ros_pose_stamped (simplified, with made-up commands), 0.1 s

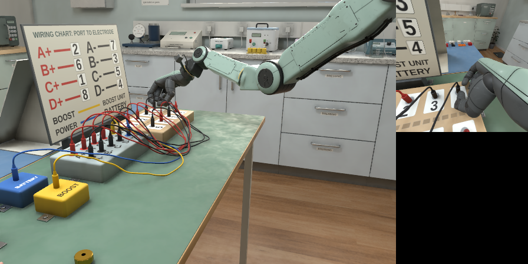R 811 -287 774, 25 48 -84, 89 -46 0, 8, tips 22 37 128, 24 76 130, 8 52 90, -14 48 80. Base. Camera 236 881 1084, 31 -90 -30, -95 -33 1
pose: {position: {x: 0.8113, y: -0.2871, z: 0.7740}, orientation: {x: -0.822, y: -0.497, z: -0.238, w: 0.146}}
gripper: {position: 0.0083}
thumb: {thumb_x: 0.0223, thumb_y: 0.0366, thumb_z: 0.1285}
index: {index_x: 0.0236, index_y: 0.0759, index_z: 0.1305}
middle: {middle_x: 0.0082, middle_y: 0.0521, middle_z: 0.0895}
ring: {ring_x: -0.0135, ring_y: 0.0480, ring_z: 0.0795}
base: {forward: 0.0000, left: 0.0000, turn_left: 0.000}

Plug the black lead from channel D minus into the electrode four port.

pose: {position: {x: 0.8136, y: -0.2801, z: 0.7751}, orientation: {x: -0.826, y: -0.501, z: -0.222, w: 0.132}}
gripper: {position: 0.0087}
thumb: {thumb_x: 0.0225, thumb_y: 0.0367, thumb_z: 0.1282}
index: {index_x: 0.0232, index_y: 0.0755, index_z: 0.1306}
middle: {middle_x: 0.0082, middle_y: 0.0516, middle_z: 0.0891}
ring: {ring_x: -0.0136, ring_y: 0.0479, ring_z: 0.0796}
